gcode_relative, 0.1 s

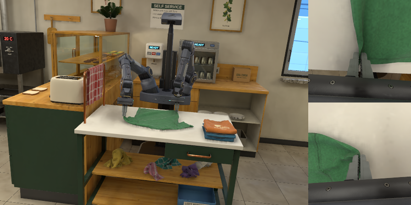R 679 -248 832, 30 0 -95, -2 -100 0, 3. L 334 120 800, -1 0 -100, -2 -100 0, 4. Base. Camera 2509 166 1452, -96 -11 -27, -13 99 6

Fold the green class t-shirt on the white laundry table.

T1 G91 G1 X-0.4 Y6.6 Z6.2 A0.0 B0.0 C0.0 S5.3
T2 G91 G1 X0.0 Y0.0 Z0.0 A0.0 B0.0 C0.0 S0.0
